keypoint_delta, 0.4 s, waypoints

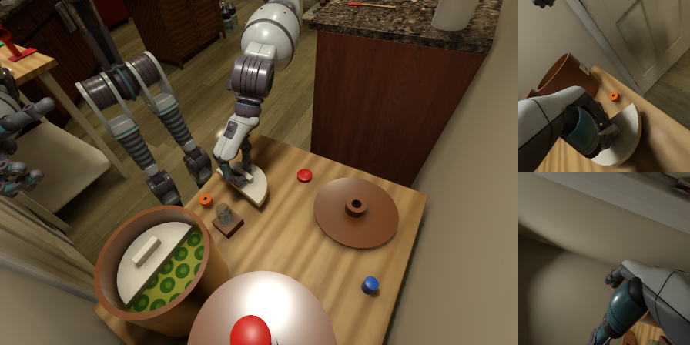R -402 254 317, 97 -21 13, 16 14 -98, 119, tips 21 -14 152, 30 130 154, 6 130 155. L -106 547 453, 16 99 -6, 67 -7 74, 10, tips 21 -42 153, 35 -71 154, 9 -73 154. Base. Camera 628, -9 77 63, 99 11 0

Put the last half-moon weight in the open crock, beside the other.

R500501500t500500500i500500500 L478376437492501475497499500t504472489i497515494m499513493 B500500500
